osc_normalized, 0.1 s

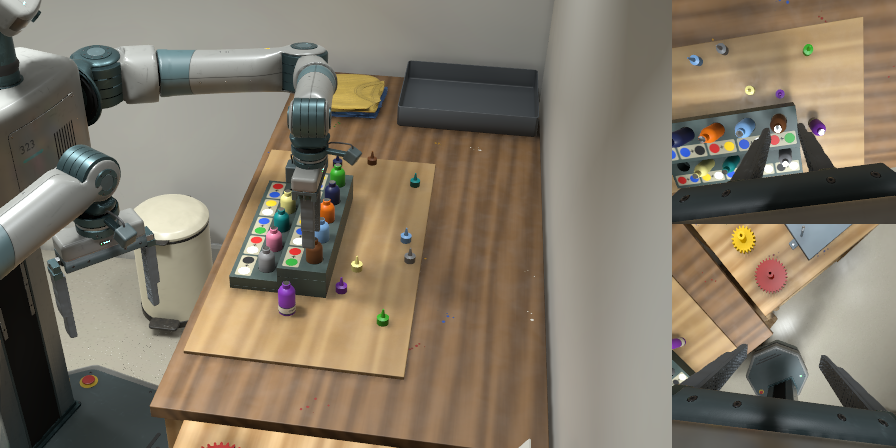R 440 -265 248, 0 0 -100, -54 -84 0, 128. L 580 184 147, 0 0 -100, 24 -97 0, 48. Base. Camera 1209 -1159 1211, -32 75 -57, 92 40 0

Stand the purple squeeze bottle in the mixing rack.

[0.000, 0.000, 0.000, 0.000, 0.000, 0.000, -1.00, -0.017, -0.107, -0.054, 0.000, 0.000, 0.000, 0.20, 0.000, 0.000, 0.000]
